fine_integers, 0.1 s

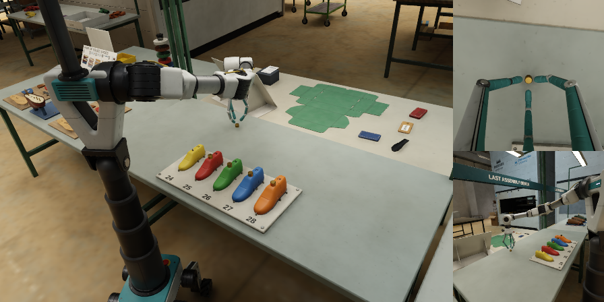R 644 -359 45, 0 0 -100, -81 -58 0, 31, tips 0 -22 200, 19 11 199, -19 10 199. Base. Camera -930 -677 954, 80 20 -57, 18 -98 -10
64367,-35900,4467,27899,-14395,-34,3060,0,-2213,19962,1864,1066,19938,-1880,1044,19929,0,0,0

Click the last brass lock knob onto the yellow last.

64367,-35825,4098,27898,-14398,-37,3097,0,-2237,19947,1874,1055,19913,-1916,1053,19938,-5,-5,1
